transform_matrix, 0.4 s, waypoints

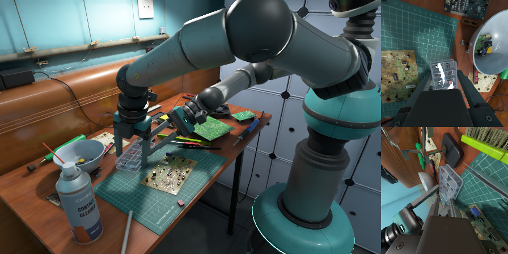R 394 404 44, 38 82 -43, -55 -17 -82, 24. L 413 444 25, 22 -3 -97, 93 31 20, 63. Camera -8 768 390, 51 -72 -47, -82 -58 0
right matrix: 0.746 -0.548 0.378 0.394 -0.544 -0.174 0.821 0.404 -0.385 -0.818 -0.428 0.044; gripper: 0.024
left matrix: -0.291 0.930 0.225 0.413 0.952 0.305 -0.031 0.444 -0.097 0.205 -0.974 0.025; gripper: 0.063

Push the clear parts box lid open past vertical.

right matrix: 0.750 -0.541 0.379 0.396 -0.541 -0.173 0.823 0.406 -0.380 -0.823 -0.422 0.047
left matrix: -0.286 0.935 0.210 0.406 0.953 0.300 -0.034 0.443 -0.095 0.190 -0.977 0.009; gripper: 0.053
